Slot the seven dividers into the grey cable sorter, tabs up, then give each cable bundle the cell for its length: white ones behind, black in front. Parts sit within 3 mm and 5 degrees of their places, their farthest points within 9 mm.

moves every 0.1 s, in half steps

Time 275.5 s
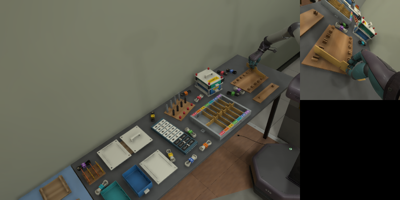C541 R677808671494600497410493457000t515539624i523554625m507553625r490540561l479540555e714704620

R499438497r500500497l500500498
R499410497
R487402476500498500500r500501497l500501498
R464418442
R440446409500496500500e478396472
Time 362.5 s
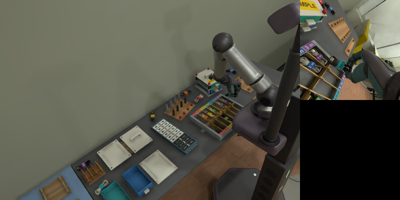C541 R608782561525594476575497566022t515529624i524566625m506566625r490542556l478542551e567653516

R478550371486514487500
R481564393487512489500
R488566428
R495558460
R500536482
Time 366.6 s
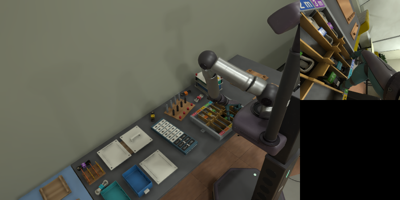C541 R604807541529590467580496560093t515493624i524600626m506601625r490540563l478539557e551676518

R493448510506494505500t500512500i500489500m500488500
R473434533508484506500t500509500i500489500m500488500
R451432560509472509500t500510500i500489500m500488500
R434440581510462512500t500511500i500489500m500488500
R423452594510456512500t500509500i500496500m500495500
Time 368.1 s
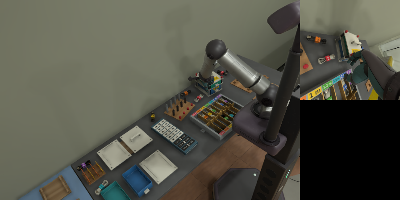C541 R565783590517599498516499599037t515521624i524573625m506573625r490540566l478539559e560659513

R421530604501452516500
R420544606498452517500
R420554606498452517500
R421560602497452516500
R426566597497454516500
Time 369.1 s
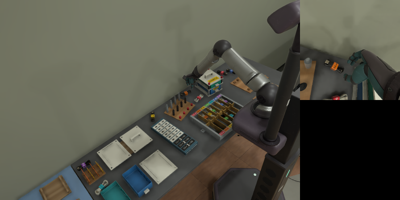C541 R539802622501600500465500594037t515521624i524573625m506573625r490540567l478539559e577681547

hold
hold
hold
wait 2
R502498496
hold
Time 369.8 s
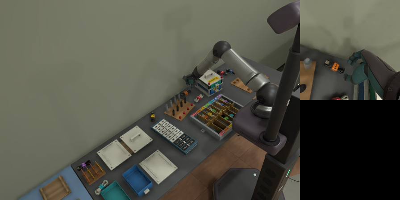C541 R539803622500600500465500594037t515521624i524573625m506573625r490540567l478539559e576682548

hold
hold
R496514498500496500500
R494530499500490500500
R494550499498490499500
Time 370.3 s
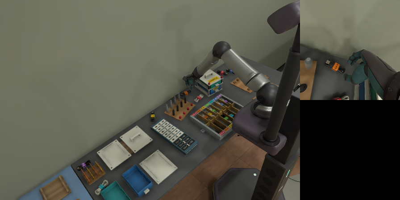C541 R538804622500600500464500593037t515521624i524573625m506573625r490540567l478539559e576683548

R496558500500490500500
R498556499500494500500
R498544499
R499528497
R501514498
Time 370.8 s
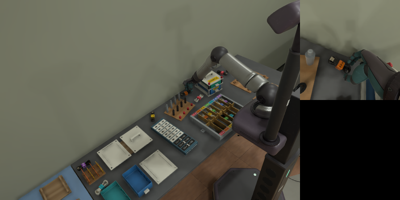C541 R538814622500600500460501591037t515521624i524573625m506573625r490540567l478539559e574692549

hold
hold
hold
Rt500506500i500495500m500495500
Rt500512500i500489500m500489500
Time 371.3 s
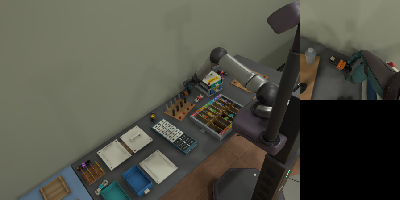C541 R538815622500600500460500591032t515524624i524571625m506571625r490540567l478539559e573693549

Ri500489500m500489500
Rt500506498i500497499m500498499r500500499
Rt501516495i499495498m500496497r500500497l501500498
Rt503527490i498490496m499491495
R503496499i498488496m499489495r500500497l501501497
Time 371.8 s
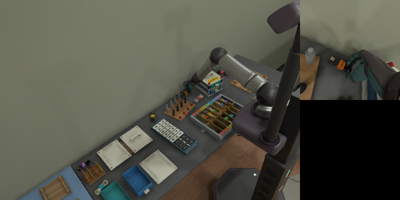C541 R538815622500600500460501592023t515529624i524567625m506567625r490540564l479539557e573693549

R503480499t503526491i498486496m499486495r500500497
R503456499r500500497l501500498
R503422499r500500497l500500498e559438515
R506396496500502500500r500500497l500500498e575418514
R524376492501508498500e565398494
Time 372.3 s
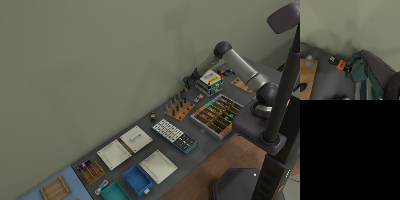C541 R538804622500600500461500592022t515529624i523567625m506566625r490540560l479540554e579685550

R546372483503518495500r500501497l500501498e542388469
R574380471504528491500e514386444
R593394465503536488500e499394433
R610410462504542487500r500501499l500501498e496408431
R618424459503546484500
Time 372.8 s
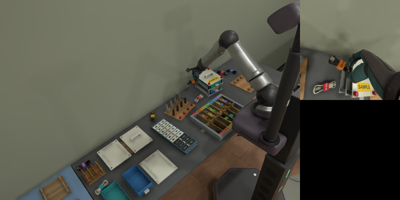C541 R553782617507600502480500598022t515529624i523566625m506566625r490541557l478541551e582663540

R625440458503548484500
R627450459502550483500r499501499
R627462459502550483500
R627468459500550482500
R625476458497548483500
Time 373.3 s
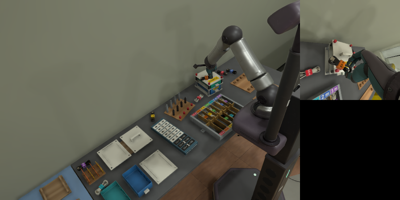C541 R578773609518598499513499599022t515529624i523566625m506566625r490542556l478542551e583652530

R626482461497548483500
R626492461497548483500e520488501
R626502461495548482500e517498511
R623526462494548484500
R619550465494546486500
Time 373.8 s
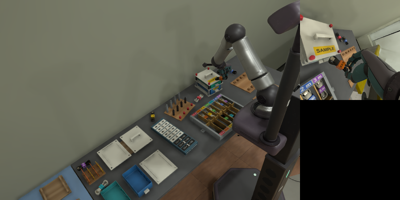C541 R602773602527596489544498590022t515529624i523566625m506566625r490542556l478542551e586650530

R612570466494544486500
R601578471493540488500
R578568476495530491500
R558550481496522494500
R535530488
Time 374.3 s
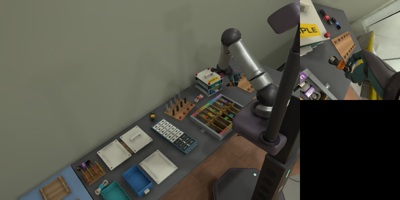C541 R619786596530593479563498578022t515529624i523566625m506566625r490542556l478542551e584660539

hold
hold
hold
hold
hold
B498505500
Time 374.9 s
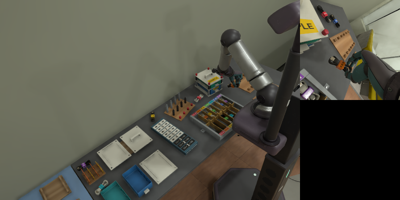C541 R620788596530593478564498577022t515529624i523566625m506566625r490542556l478542551e584662540

B496513500
B492524500
B489534500
B486542501
B484549501
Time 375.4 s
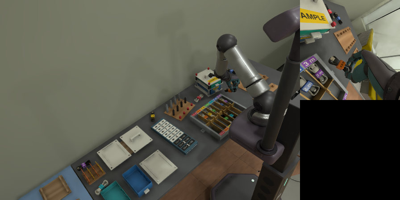C541 R611787581530593478564498577022t515529624i523566625m506566625r490542556l478542551e576662528

B482555500
B481560500
R499498497 B480563501
B479565501
B479565500
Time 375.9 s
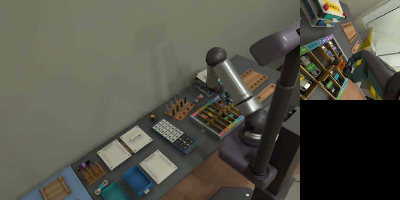C541 R591787552530593478564498577022t515529624i523566625m506566625r490542556l478542551e557662499

B479563500
B480560500
B482555501
B484549501
B486543500
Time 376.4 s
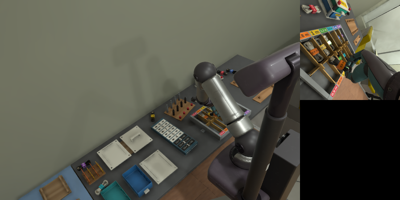C541 R574787525530593479563497577022t515529624i523566625m506566625r490542556l478542551e539662471

B489535500
B492526500
B495516500
hold
hold
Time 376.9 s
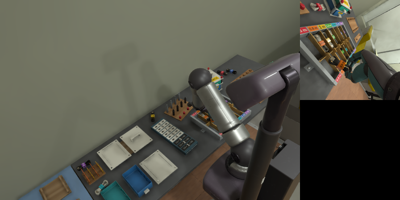C541 R568787516530593478563497577022t515529624i523566625m506566625r490542556l478542551e532662461

hold
hold
hold
hold
hold
hold
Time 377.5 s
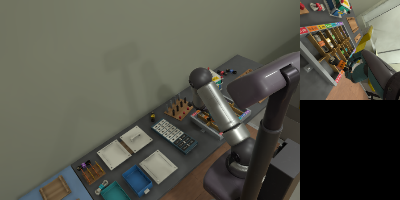C541 R569787516530593478563498577022t515529624i523566625m506566625r490542556l478542551e533662461

R510498503498506499500
R520498505499512497500
R534498512496522494500
R546504516495530493500
R551522518493532492500
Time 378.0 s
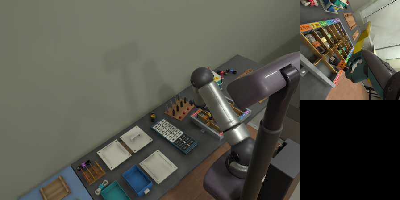C541 R573787518530592474570497571022t515529624i523566625m506566625r490542556l478542551e535664464

R548542515493530492500
R533548509
R518544504
R506528501
R503514499500502500500
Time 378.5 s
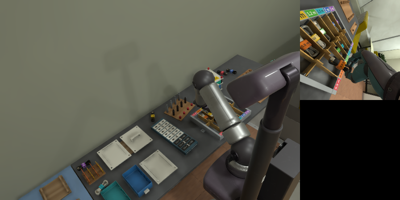C541 R579795520529590467579497561022t515529624i523566625m506566625r490542556l478542551e538673471

hold
hold
R501500498
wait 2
R501504498499496502500
R500510500497494501500
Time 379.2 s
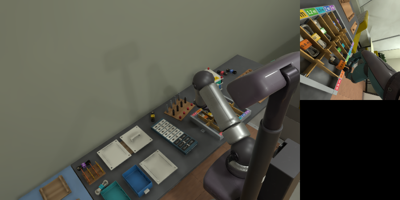C541 R579796520529590467579497561022t515529624i523566625m506566625r490542556l478542551e538674471

R499520502496492503500
R497528501496492503500
R498536499
R501542498e501534516
R501542498500498500500
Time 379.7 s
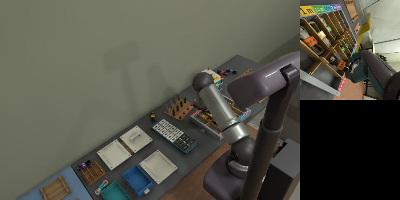C541 R578802520529589466576499565022t515529624i523566625m506566625r490542556l478542551e538678473

R501538498
R501526498
hold
R501504498
hold
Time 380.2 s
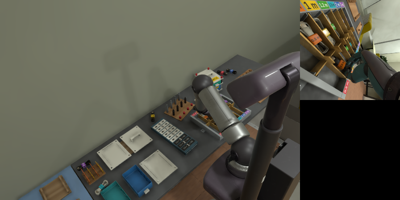C541 R578807520530589467576499565022t515529624i523566625m506566625r490542556l478542551e537682474

hold
Rt501513496i499493498m500494498
Rt500501500i501500500m500499500
Rt500498500i500502500m500502500
Rt500497500i500505500m500504500
Rt500490500i500511500m500511500r500499502l500499501
Rt501478500i500524500m500517501r501497503l501498505
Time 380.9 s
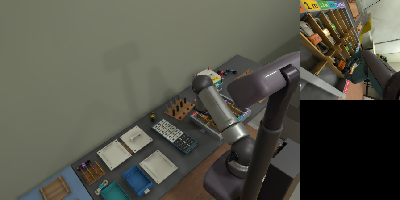C541 R578807520530589467576499565032t515524624i523570625m506571625r490542556l478541551e537682474

Rt500469500i500535499m500524501r500499506l500499504
Rt500471499i500526499m500526500r500499504l501498504
Ri500512499m500521499r500500503l500499504
R501488498501500503500t500510500i501486501m500489499r500500505l501499505
R501470498503500504500t500514501i500485501m500489500
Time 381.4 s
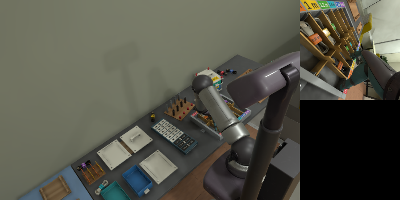C541 R578807520529590467576499565093t515492624i523600625m506600626r490540563l478539558e537682474

R505452509506498505500t500513500i500488500m500489499
R507438528509498509500t500509500i500490500m500488500
R508444544511496510500t500510500i500489500
R509460546511496510500t500511500i500489500m500488500
R508478537t500510500i500494500
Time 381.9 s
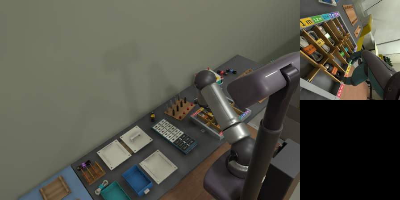C541 R579797526525593472575500566051t515513625i523579626m506578626r490540566l479539560e540674472

Rt500508500i500495500m500495500
Rt500501499m500497499l500500499
Rt501510498i500491499m500492498r500500498l500500498
R500498500502500501500t500504499i500497499m500498499r500500499l500500499
Rt501513498i500494499m500495499r500500498l500501498
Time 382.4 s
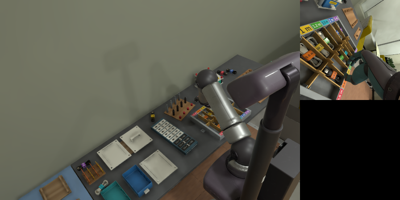C541 R580796529524593474574500567031t515524623i523570625m506569624r490540565l479539559e542674472

Rt500497501i500503500m500504501r500500501l500500501
hold
B501498500
B503492500
B507484500
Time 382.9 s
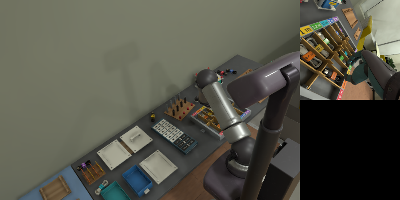C541 R580796530524594474575499567036t515521624i524572625m506573625r490540566l478539560e542674473

Rt500499500 B510475500
B514467500
B516460500
B519454500
B521448500
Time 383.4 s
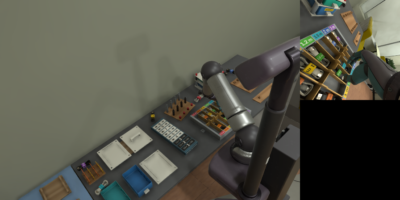C541 R590796547524594474575499567037t515521624i524573625m506573625r490540566l478539560e552674491

B524443501
B525440501
B526437500
B526436500
B526435500
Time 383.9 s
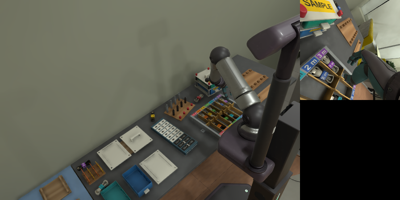C541 R606796579524594474574499567037t515521624i524573625m506573625r490540566l478539560e568674522

B526436500
B526438500
B524442501
B522446501
B520451500
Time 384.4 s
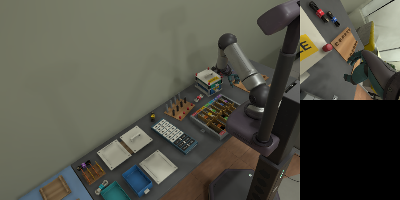C541 R623796610524594474574500567037t515521624i524573625m506573625r490540566l478539560e585674553

B518456500
B516463500
B512471500
B509479500
B505487500
